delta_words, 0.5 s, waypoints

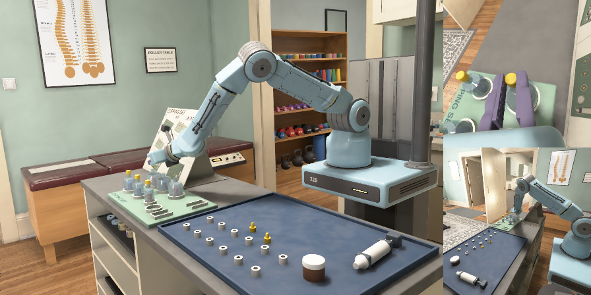R -252 265 1234, -76 39 53, 58 1 82, 14. Base. Camera 373, -1 18 98, 100 6 0

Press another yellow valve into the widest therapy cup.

R right 1 down 6 near 3 tipaway 0 close 13 B500500500
